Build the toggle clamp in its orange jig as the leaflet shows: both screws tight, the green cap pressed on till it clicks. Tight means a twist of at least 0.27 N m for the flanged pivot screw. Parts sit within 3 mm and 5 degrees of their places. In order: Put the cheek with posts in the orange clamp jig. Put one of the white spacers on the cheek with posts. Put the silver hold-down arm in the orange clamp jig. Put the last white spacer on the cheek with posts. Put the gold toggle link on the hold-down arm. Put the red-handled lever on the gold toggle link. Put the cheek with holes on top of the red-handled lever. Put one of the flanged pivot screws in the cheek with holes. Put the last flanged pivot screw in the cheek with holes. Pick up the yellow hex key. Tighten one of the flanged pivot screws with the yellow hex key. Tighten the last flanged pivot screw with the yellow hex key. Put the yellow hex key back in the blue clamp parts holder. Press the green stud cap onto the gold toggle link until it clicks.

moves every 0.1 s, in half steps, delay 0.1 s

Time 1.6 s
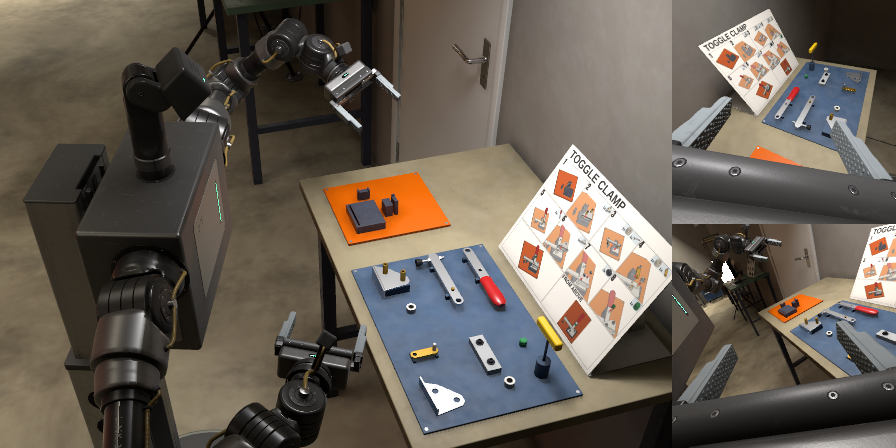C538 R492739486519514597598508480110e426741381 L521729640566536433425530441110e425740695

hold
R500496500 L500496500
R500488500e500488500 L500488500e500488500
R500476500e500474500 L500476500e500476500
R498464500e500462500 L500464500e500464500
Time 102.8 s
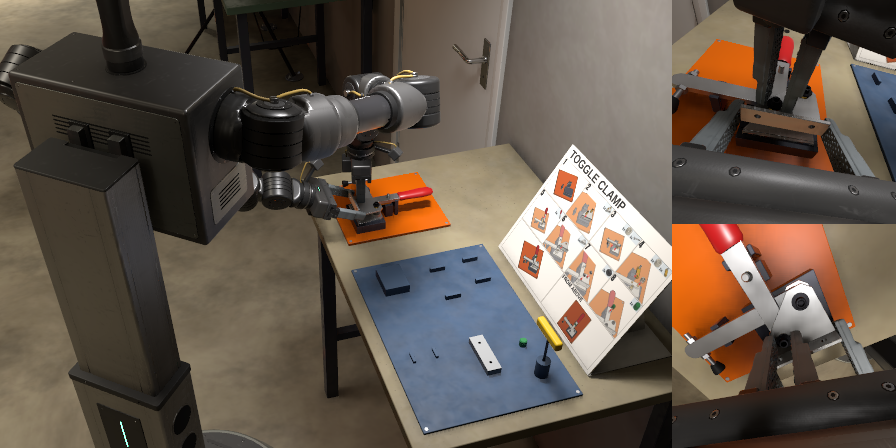C538 R510790642499600500501500400017e535695593 L509792638588541524527500404085e384754618

hold
R498492500
R500476500
R505464492
R514462477500498498500
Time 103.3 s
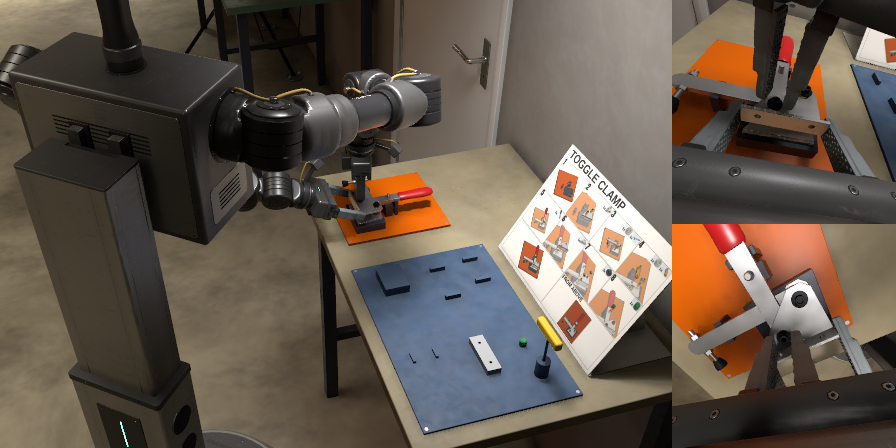C538 R510787642499600500501500400017e536694593 L509792638588541524527500404085e384754618

R529466458e541462465
R543470437500496500500e554460446
R552472419500494502500e561468428
R559476410498494502500e562476414
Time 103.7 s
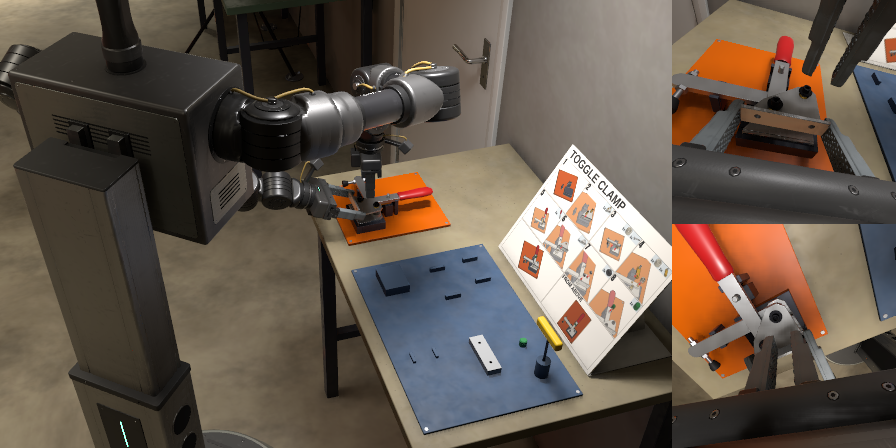C538 R516780631500600500503500400017e544687586 L509792638588540524526500404085e384754618

R561478408498496500500e557480410
R561482408498496500500e551484405
R561484410500494500540e545484401
R561486410500494500540e539482399
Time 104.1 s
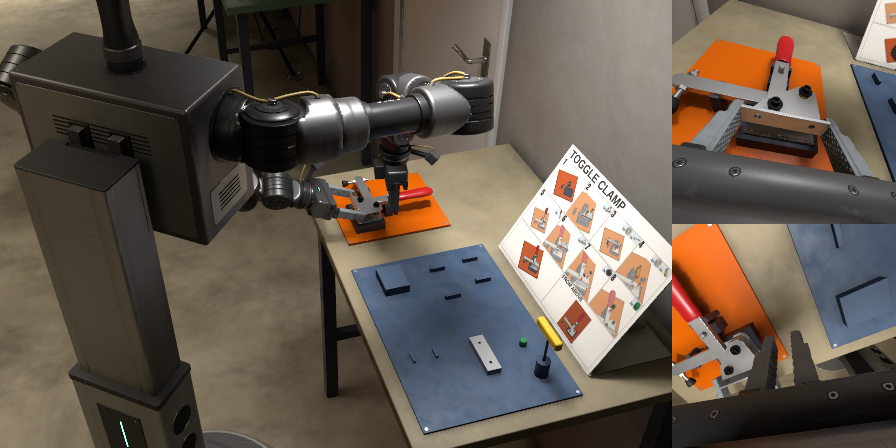C538 R529775612500600500507500400017e556682567 L509792638588541524527500404085e384754618

R561486408500494500540
R561488408498494500540
R561488408498496500540
R561490408498496500540
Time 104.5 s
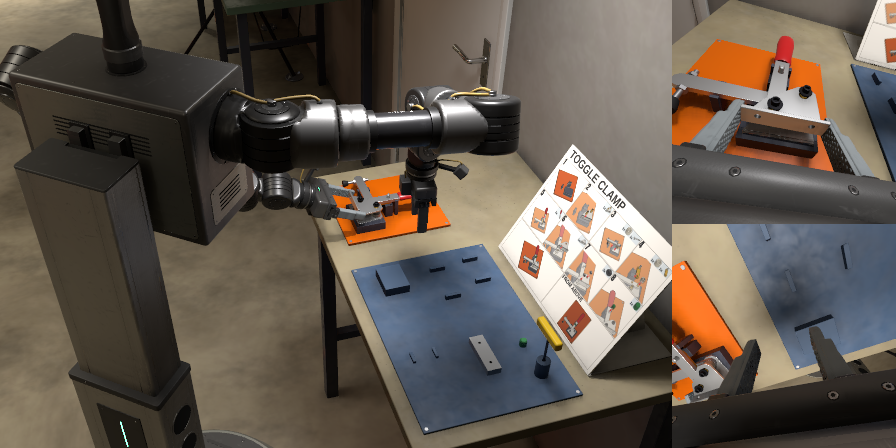C538 R543773593500600500511500401062e563679545 L509792638588541524527500404085e384754618

R561490408500494500535
R561492408500494500500
R561492410500496500500
R561492410498496500500
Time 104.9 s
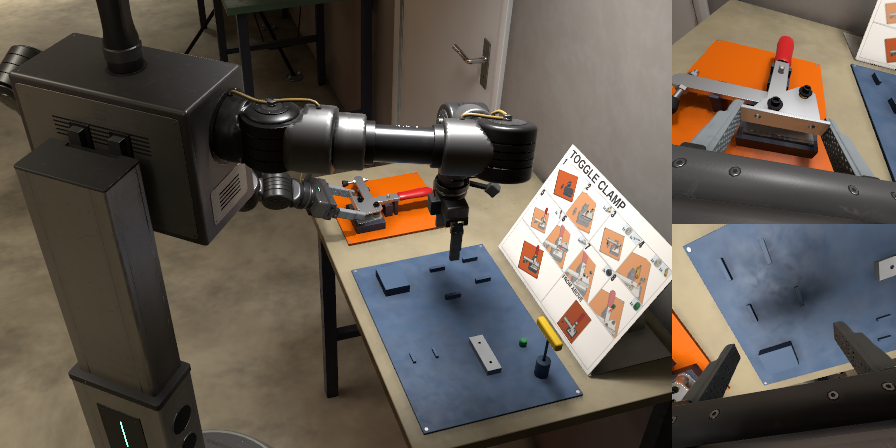C538 R556771573500600500515500401104e565677521 L509792638588541524527500404085e384754618

R561494408498494500500
R561494408500494500500
R561496408500496500500
R561496408500496500500
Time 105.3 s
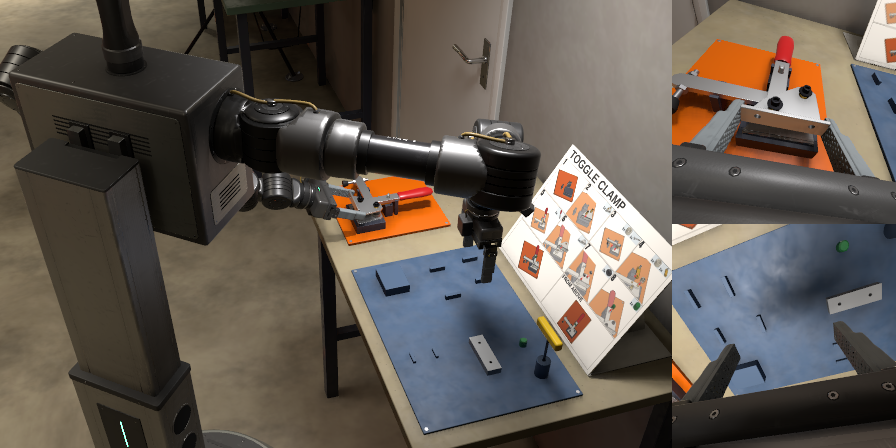C538 R569769554500600500519500402104e561676502 L509792638588541524527500404085e384754618

R559498408500494500500
R561500408500494498500
R563502408498496498500
R561502408498496500500e481502463 Le500498500
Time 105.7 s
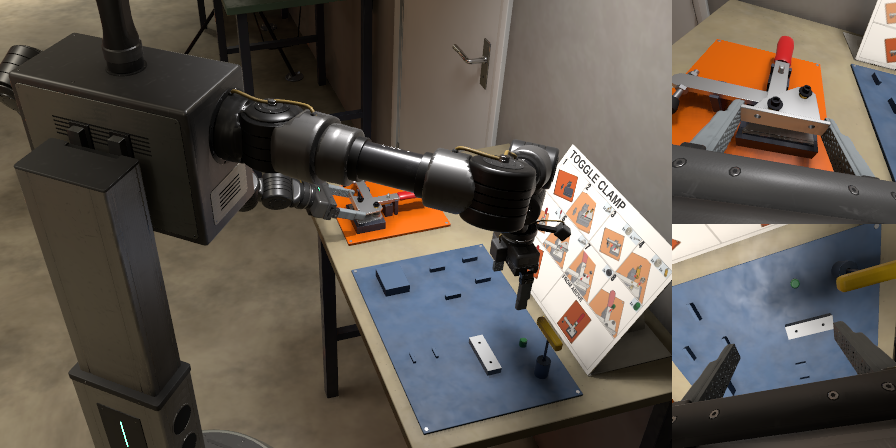C538 R582769534500600500523500403104e556674488 L509792638588541524527500404085e384754618

R556506414500494500500
R552512421
R541516437498496498500
R527518460
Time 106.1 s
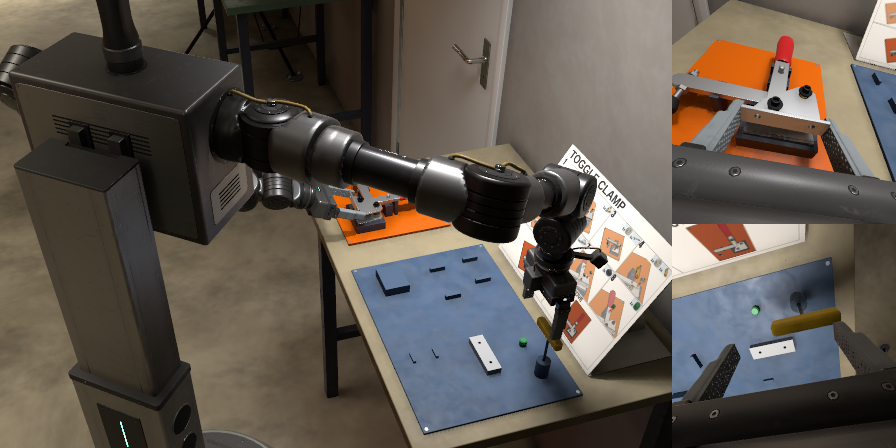C538 R594771517499600500526500403104e553674482 L509792638588541525527500404085e384754618

R513514481
R505506492
hold
hold
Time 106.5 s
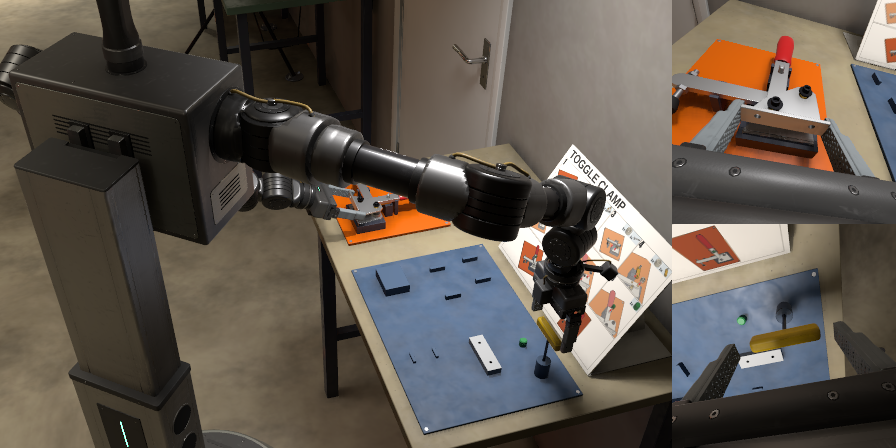C538 R597774513500600500527500404104e553674482 L509792638588541524527500404085e384754618

hold
R498516500
R496532500
R496538500502500500500
R498532500
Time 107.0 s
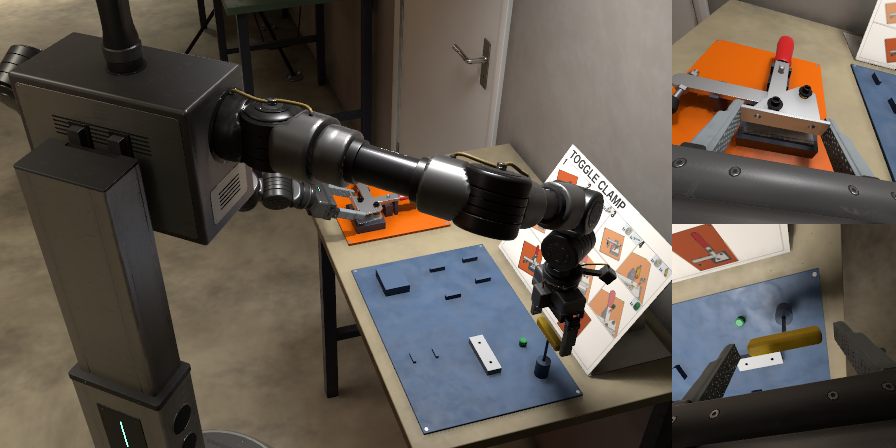C538 R596777513500600499527500404104e554675483 L509792638588541524527500404085e384754618

R498518500
hold
hold
hold
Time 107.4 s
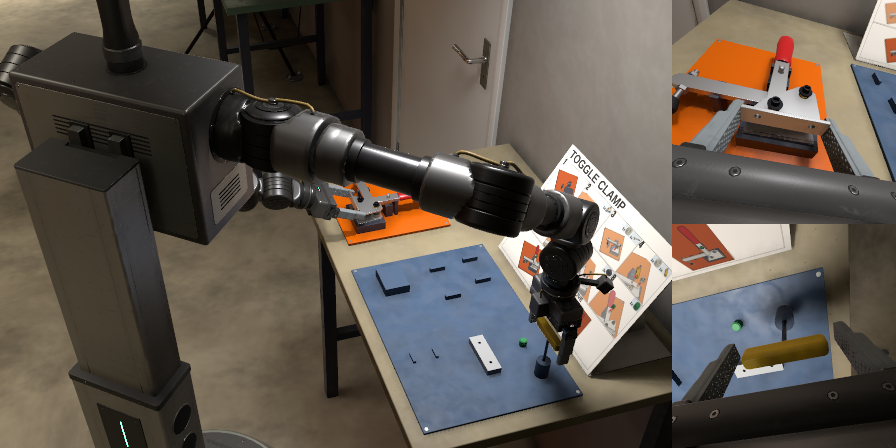C538 R596782513500600500527500404104e555675485 L509792638588541524527500404085e384754618

R500498500500500500460
R500498500500500500460
R500500502500500500460
R498500502500500500465
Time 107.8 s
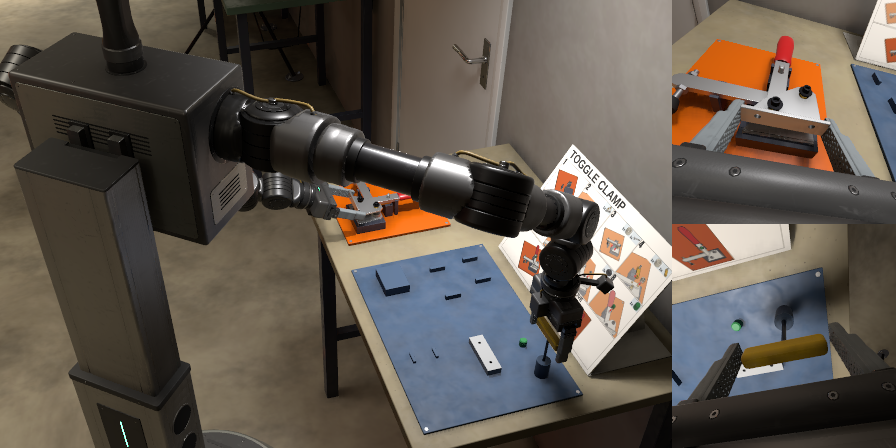C538 R596781512500600500527500404088e555675485 L509792638588541524527500404085e384754618

hold
hold
hold
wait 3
R500482500
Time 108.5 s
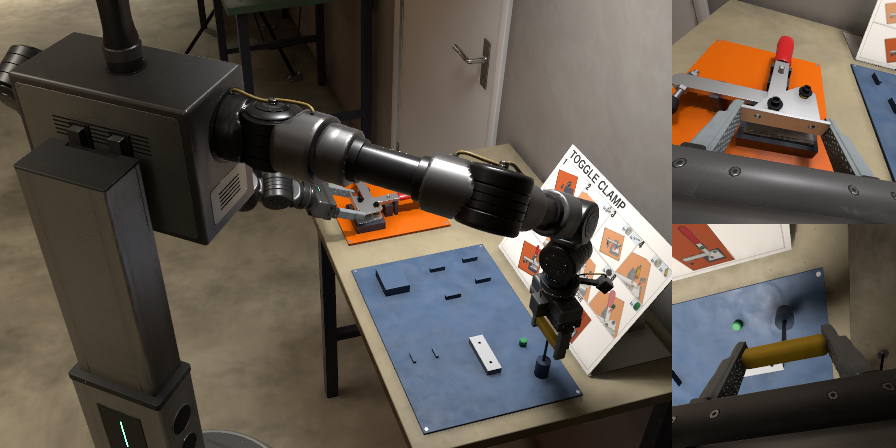C538 R596781513500600500527500404079e555675485 L509792638588541524527500404085e384754618

R500464500
R500454500
R498452500
R493460508500496500500
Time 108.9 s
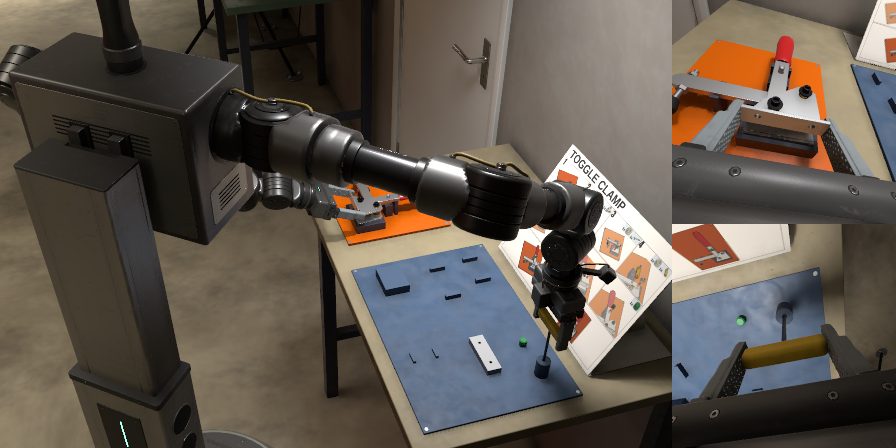C538 R596774512500600500527500404079e553674482 L509792638588541524527500404085e384754618

R489470517500490500500
R479478537500484500500
R466482556498478500500e505506508
R455484573498470500500
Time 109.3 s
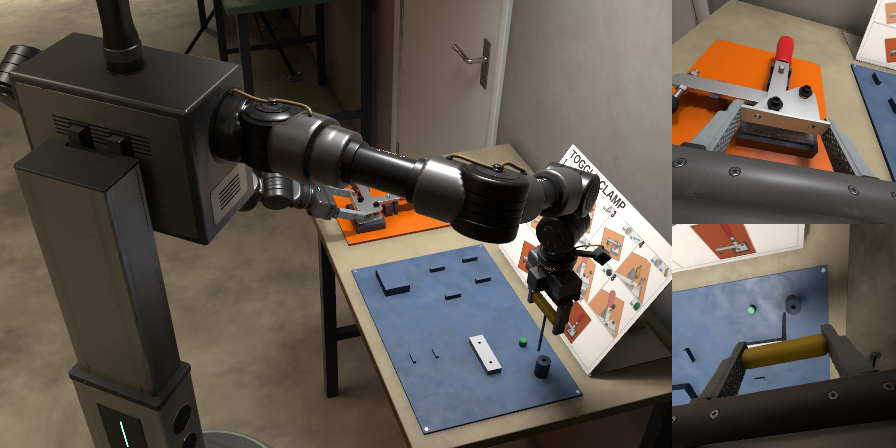C538 R593768518500600500535500406079e552673480 L509792638588541525527500404085e384754618

R448486585500464500500
R444488588500462502500
R441488590500462502500
R441488592500462502500
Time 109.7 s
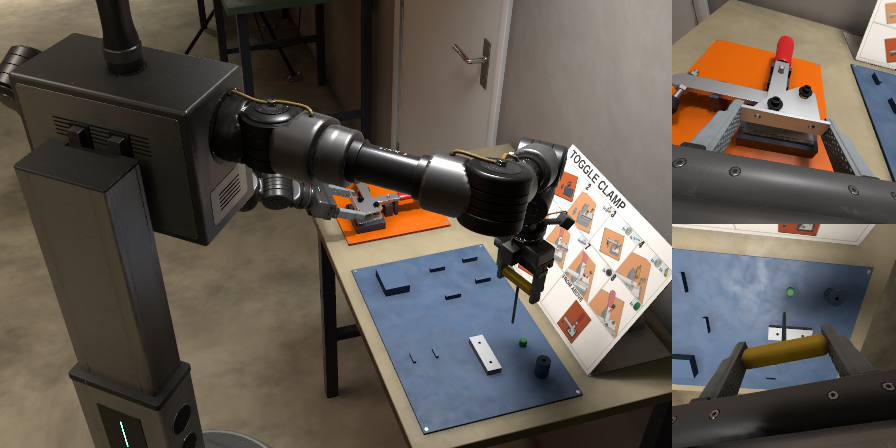C538 R582765535500600500558500419079e555674485 L509792638588541524527500404085e384754618

R443490590500462500500
R443492592502460500500
R443492592502462500500
R443492590500462502500e526500580
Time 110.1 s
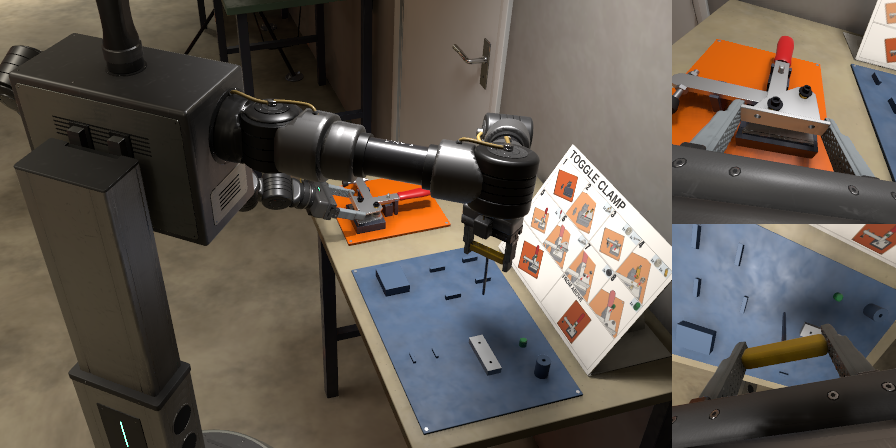C538 R570764554500600500579500438079e560675496 L509792638588541524527500404085e384754618

R443492590500462502500e524496588
R443492592500462500500
R441494592500462500500
R441496590500462500500e509490599
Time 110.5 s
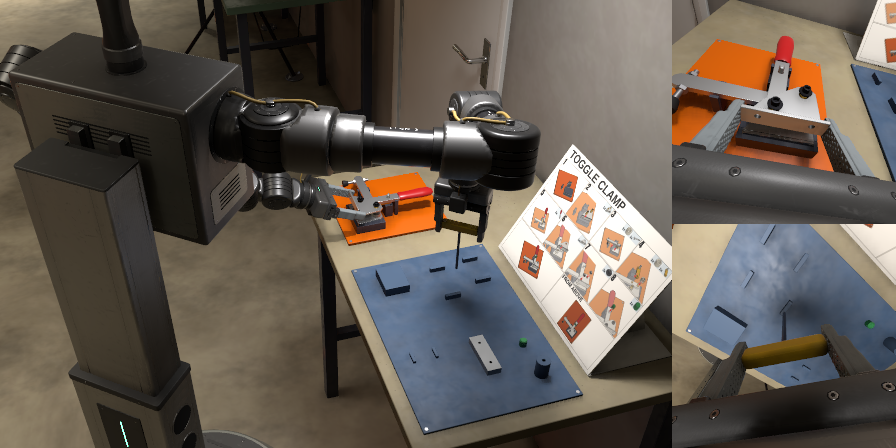C538 R558762573500600500593500462079e564675514 L509792638588541524527500404085e384754618

R441496590500462500500e504474607
R443494592502462500500e496470606
R443494590500462500500e488474609
R443494590500462500500e482480607
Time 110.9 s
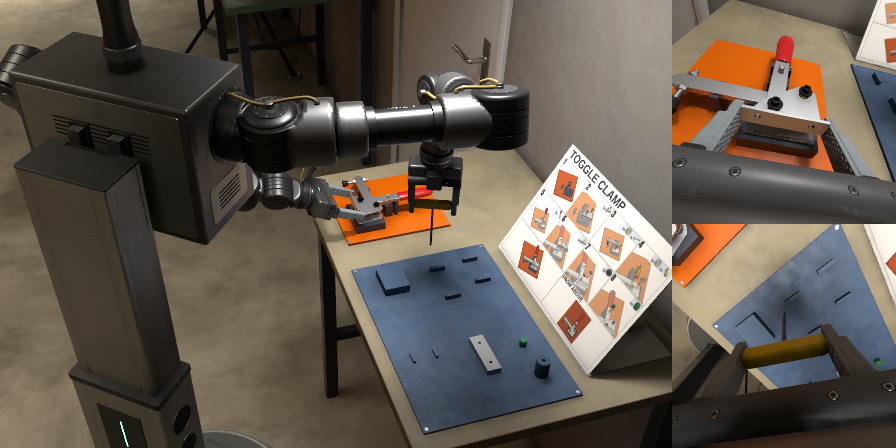C538 R546761592500600500599500489079e565671537 L509792638588541524527500404085e384754618

R443496590500462500500e477484605
R443498590500462500500e471490602
R443498590500462500500e467496596
R443500590502462500500e459500593
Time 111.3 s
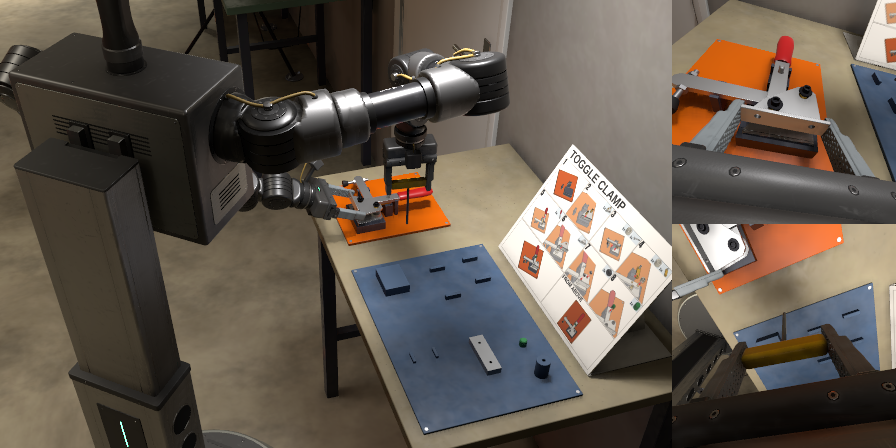C538 R534761612500600500598500517079e560667560 L509792638588541524527500404085e384754618

R444502588502462500500e456498589
R448502581500466500500
R455504571500470500500
R466508552500478500500
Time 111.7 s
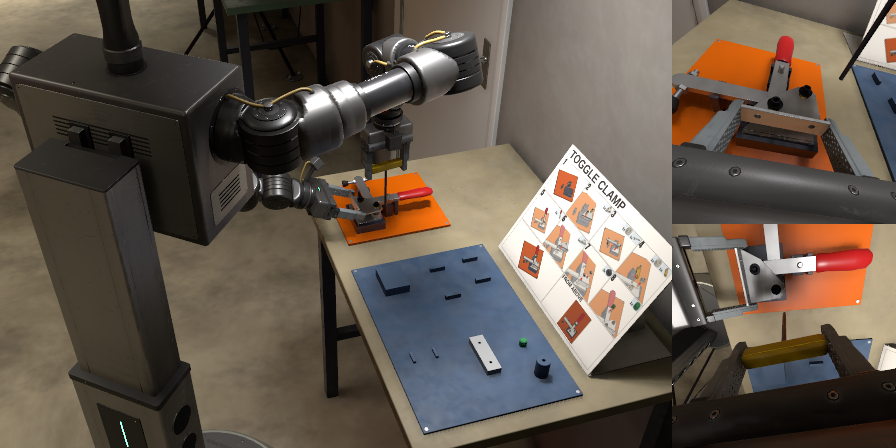C538 R523761629500600499591500542079e550667579 L509792638588541524527500404085e384754618

R477510534502480500500
R491508515502458500500
R498502504500430500500
R500498500500418500500
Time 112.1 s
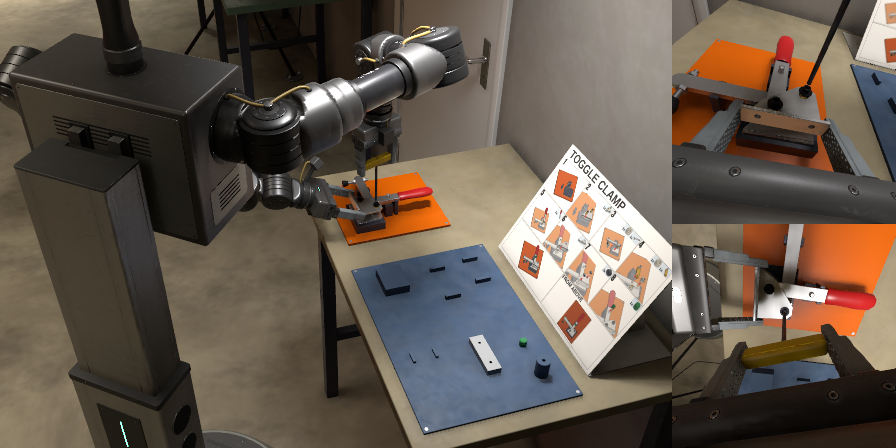C538 R519763635500600500576500565079e545668587 L509792638588541524526500404085e384754618

R498498500500414500500
R500500500500414500500
R500500502500414500500
R500500500500416500500
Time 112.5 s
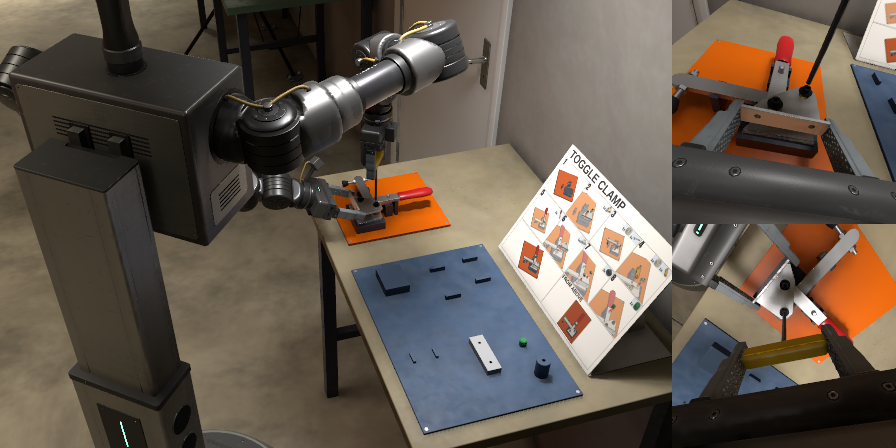C538 R519763636500600500524500597079e544665588 L509792638588541524527500404085e384754618

R498498500500420500500
R498498500500450500500
R498498500500482500500
R500500500
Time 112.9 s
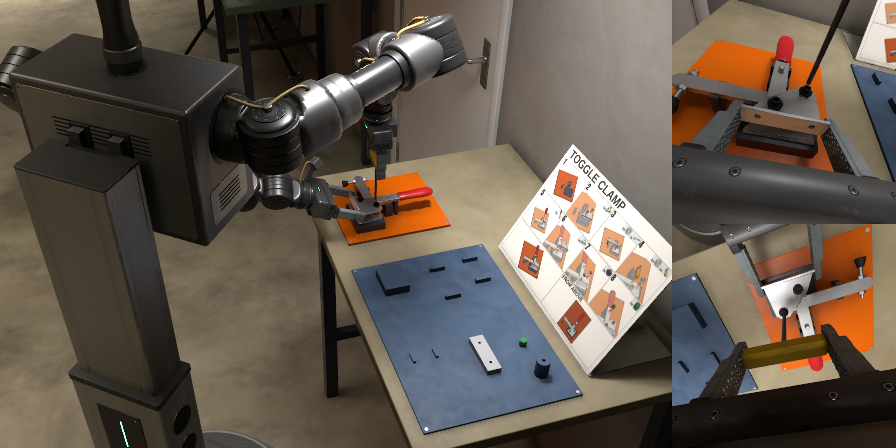C538 R519763636500600500479500598079e543663588 L509792638588541524527500404085e384754618

R500500500500500500500
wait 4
R498500498
hold
hold
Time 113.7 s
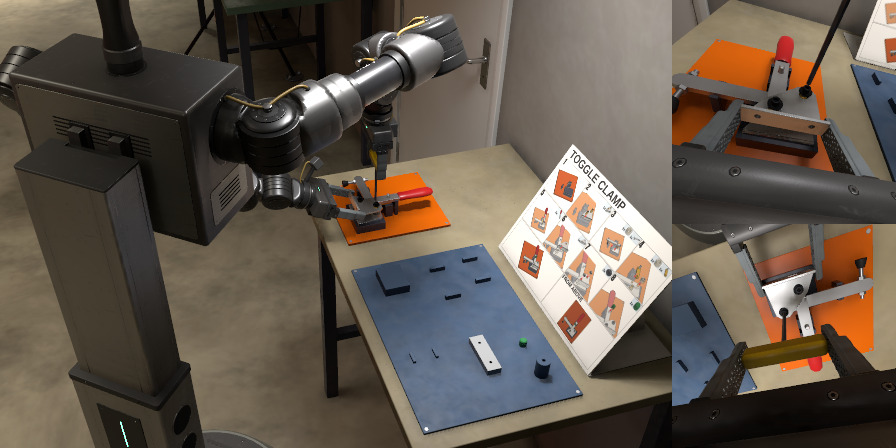C538 R519763635500600500479500598079e543663588 L509792638588541524527500404085e384754618

hold
R502502500500498500500
R504504500500498498500
R504506500
R500508500
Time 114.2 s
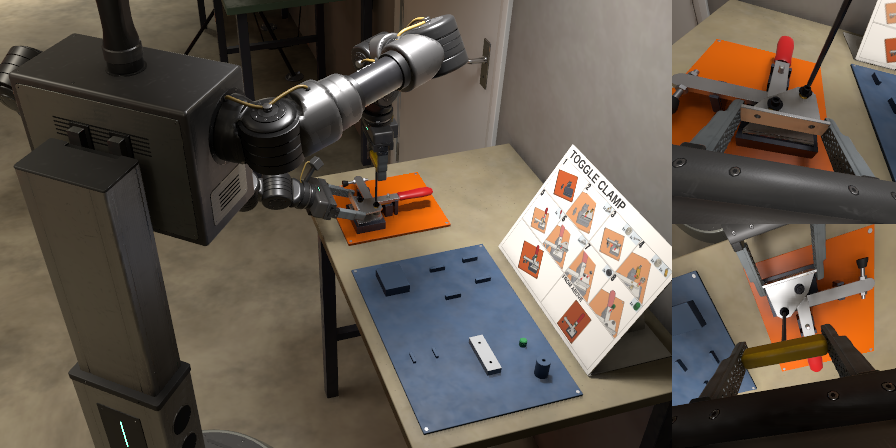C538 R519764635500600500478500598079e543663588 L509792638588541524527500404085e384754618

R500508500
R500508500
R500504500500506500500
R500502500500518500500
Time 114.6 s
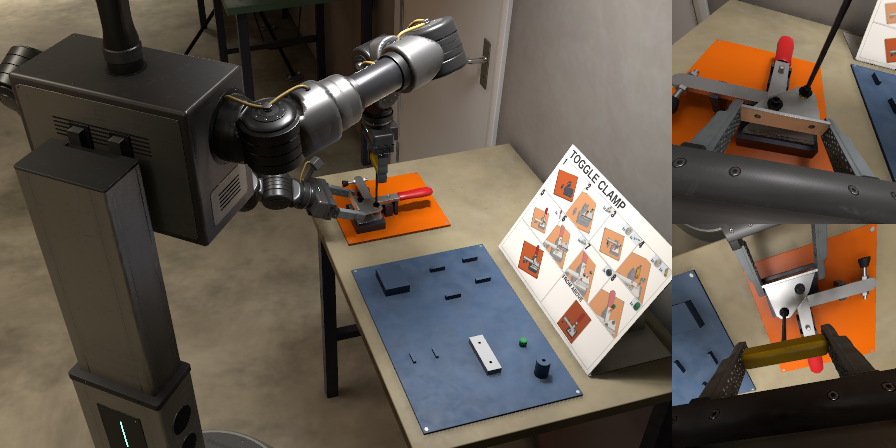C538 R519765635500600500478500598079e543665588 L509792638588541524527500404085e384754618

R500500500500552500500
R500500500500586500500
R500500500500604500500
R500500500500608500500
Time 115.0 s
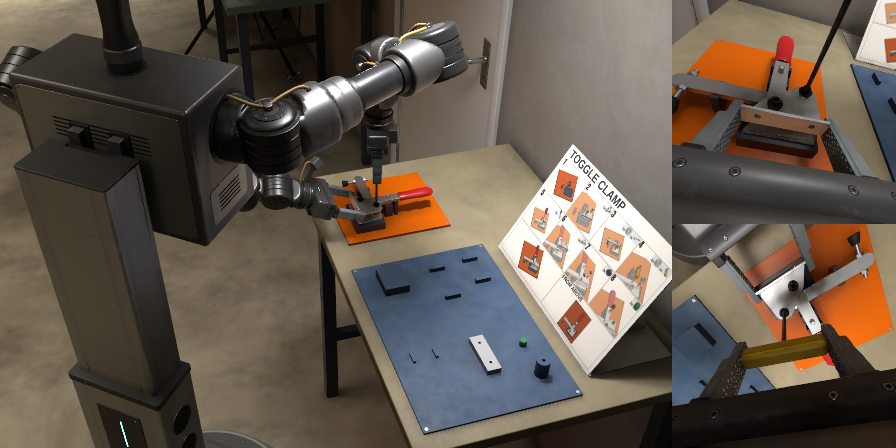C538 R519766635500600500513500599079e544667588 L509792638588541524527500404085e384754618

R500500500500608500500
R498500500500606498500
R498500500500608498500
R498500500500608500500e504512500
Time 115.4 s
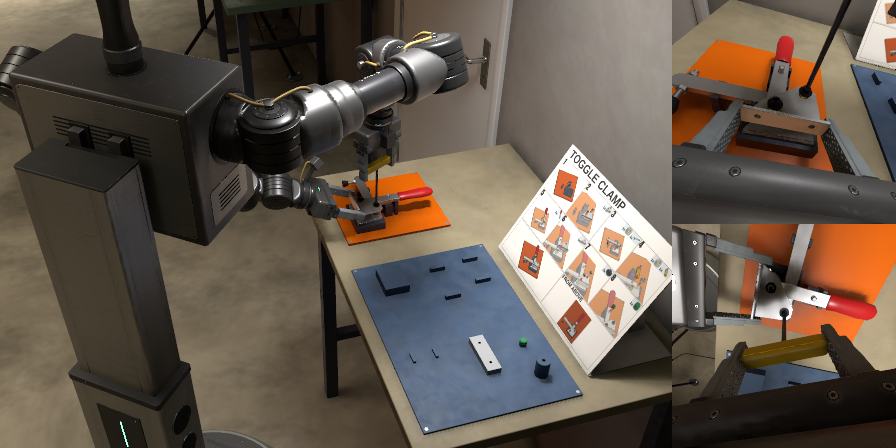C538 R519766635500600500579500561079e545671587 L509792638588541524527500404085e384754618

R500500500500608500500e500500500 Le498496498
R498500500500606500500e500494504
R498500500500608498500
R498500502500608498500e496496504
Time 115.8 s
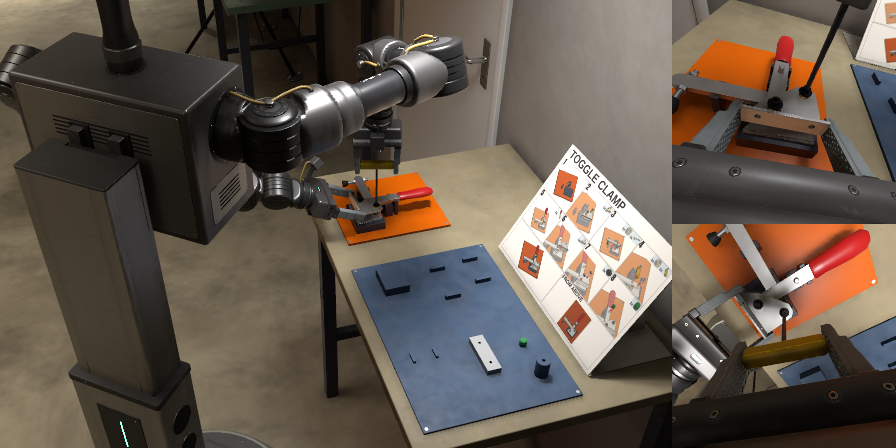C538 R519766635500600500599500487079e545672586 L509792638588541524526500404085e384754618

R500500502500608500500
R500500502500608500500e498500502
R500500500500606500500e500496502
R500500500500606500500
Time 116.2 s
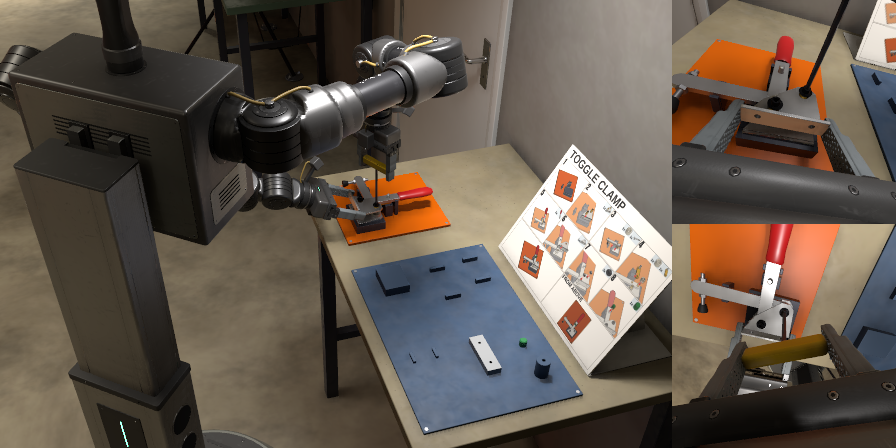C538 R519766636500600500561500421079e545673587 L509792638588541524527500404085e384754618

R500500500500606500500e500496502
R500500500500608500500e498492502
R500500500500608500500
R500500500500606500500e500504500 Le498502500
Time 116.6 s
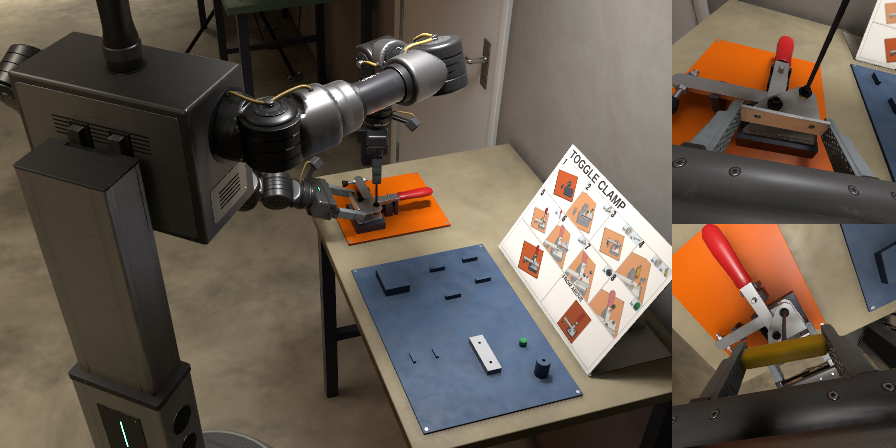C538 R519766636500600500487500401079e545672587 L509792638588541524527500404085e384754618

R502500500500606500500e500496502
R500500500500608500500
R500500500500608500500e500496502
R502500500500608500500
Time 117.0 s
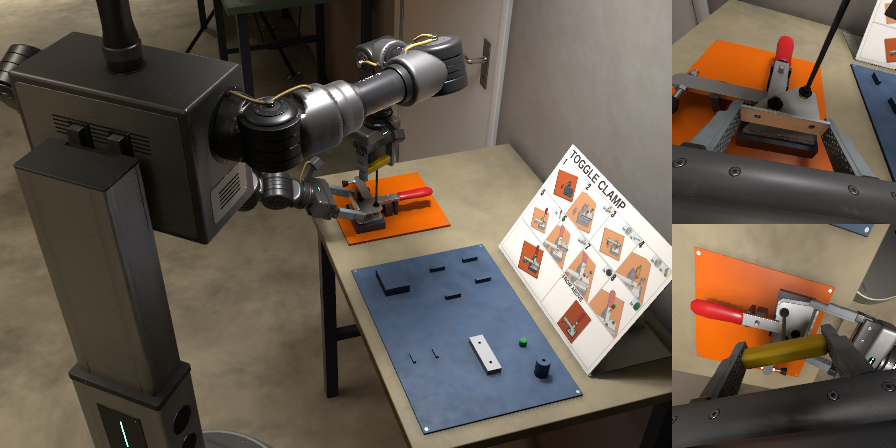C538 R519766636500600500421500439079e545673587 L509792638588541524526500404085e384753618

R500500500500606500500e502506500
R500500500500608500500
R500500500500608500500
R500500500500600500500
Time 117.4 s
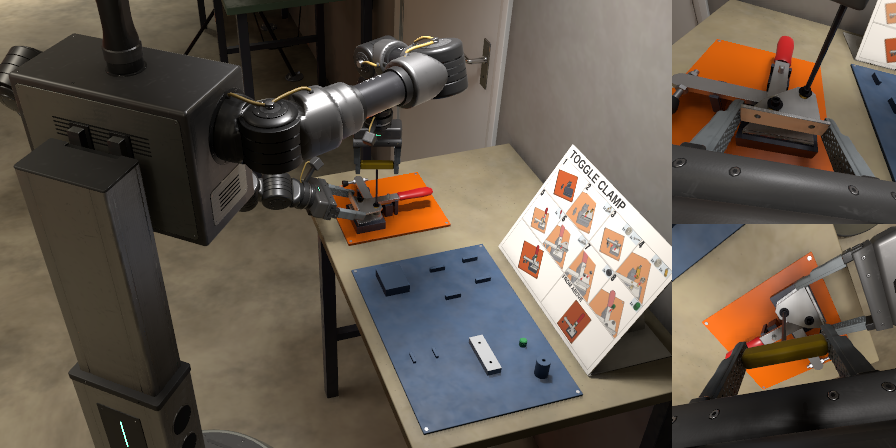C538 R519766636500600500401500513079e545674586 L509792638588541524527500404085e384755618

R500500500500564500500
R500500500500524500500
hold
R500500500500500498500
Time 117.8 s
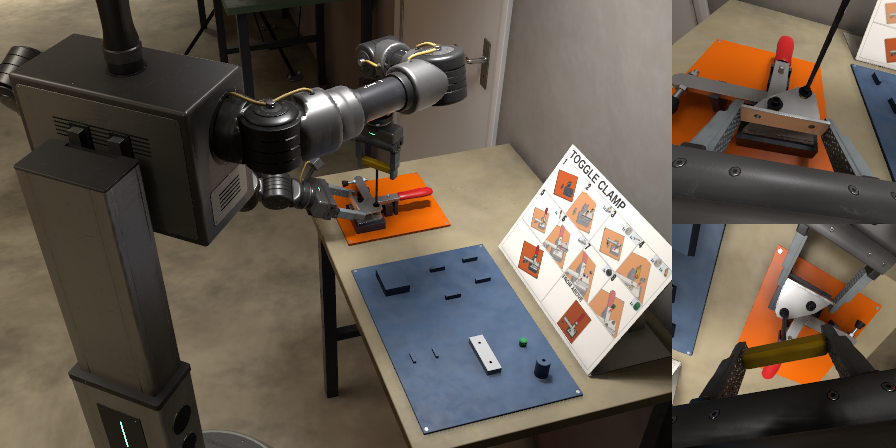C538 R519766636500600500418500557079e546677586 L509792638588541524527500404085e384755618

hold
hold
hold
hold
R500490500500486500500e500476504
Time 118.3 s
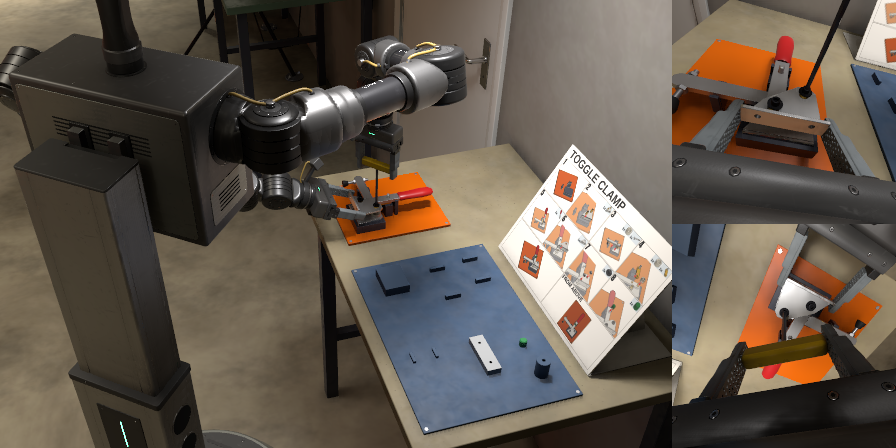C538 R519766636500600500418500557079e546677586 L509792638588541524527500404085e384755618

R500484500500466500500e500458506
R500484500500432498500e498458506
R498492502500406498500e496476506
R498498502500394500500e494482506
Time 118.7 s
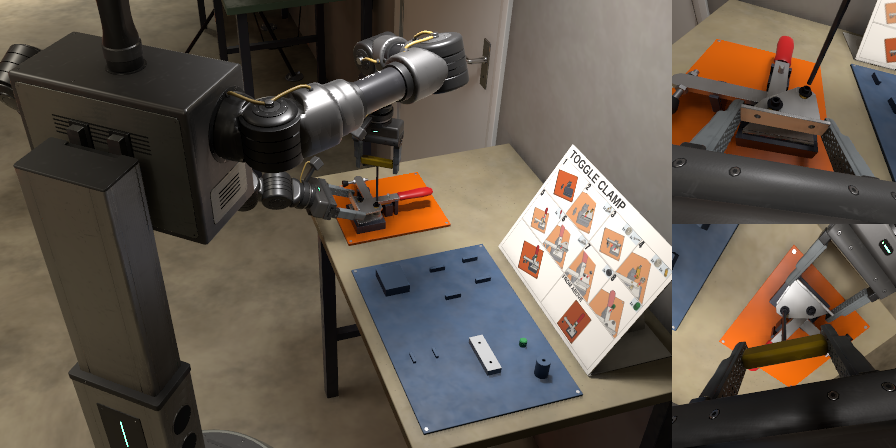C538 R519764635501600500403501525079e545671586 L509792638588540524526500404085e384754618

R498500502498394500500
R498500500500392500500
R498498500500392500500
R500498498500392500500
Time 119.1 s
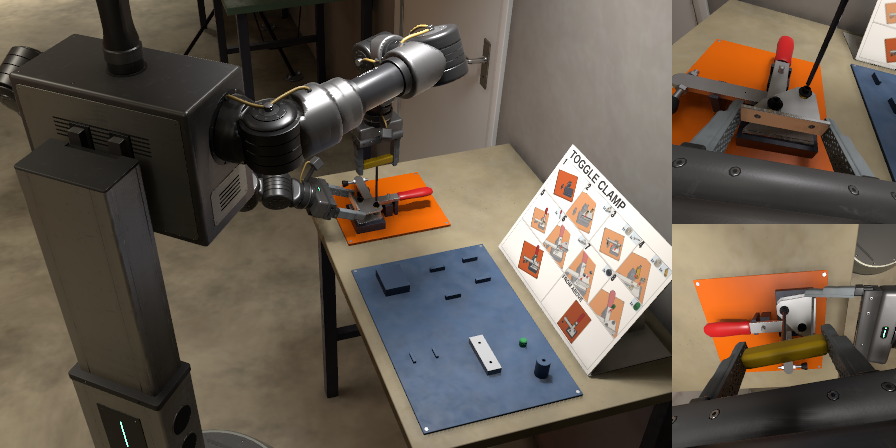C538 R519764636500600500414500450079e544667587 L509792638588541524527500404085e384755618

R498498500500390500500
R498500500500392498500
R498500502500392498500
R498500500500390500500e491476507
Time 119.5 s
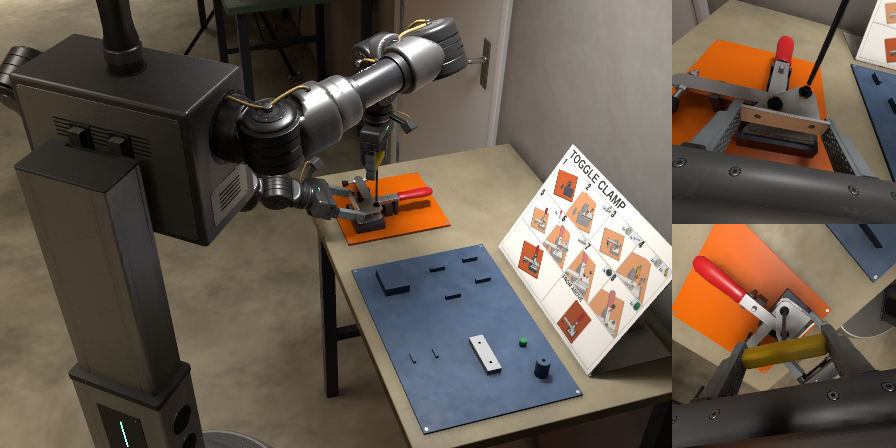C538 R519764636500600500475501403079e543665588 L509792638588541524527500404085e384755618

R498498500498390500500
R500498498500392500500
R500500500500390500500
R498500500500392500500e502504498
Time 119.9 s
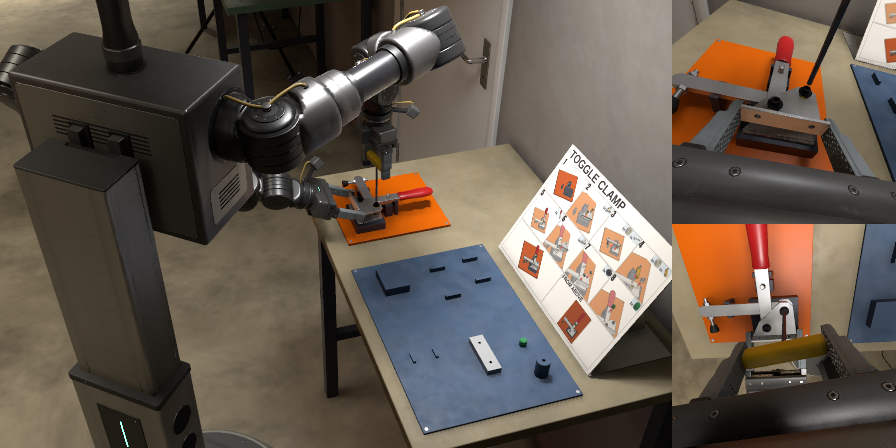C538 R519764636500600500552500415079e542660589 L509792638588540524526500404085e384754618

R498498500500392498500
R500500498500390498500
R500498500500392500500e502502498
R500498500500392500500
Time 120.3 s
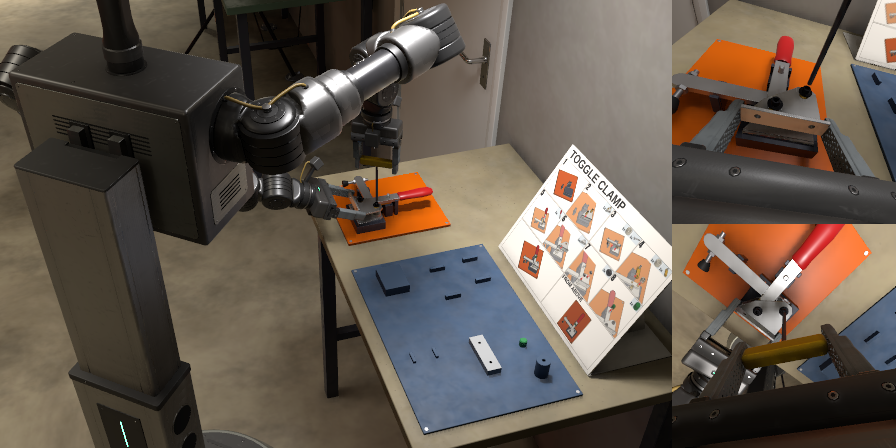C538 R519764635501600500597499478079e541659590 L509792638588541524527500404085e384754618

R502500498500392500500e504506496
R500500498500390500500
R500500500500392500500e500502500
R500500502500392498500e500502500
